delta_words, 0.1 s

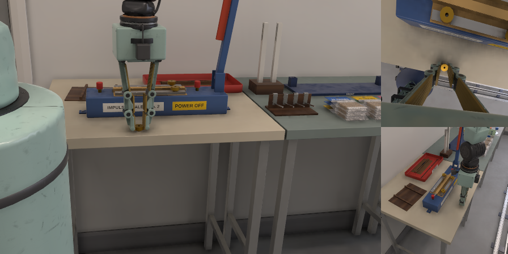R -118 379 1025, 0 100 0, 96 0 30, 23. Base. Camera 408, 2 36 93, 100 -4 0

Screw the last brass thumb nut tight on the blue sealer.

R up 19 away 1 tipaway 0 close 10 B500500500
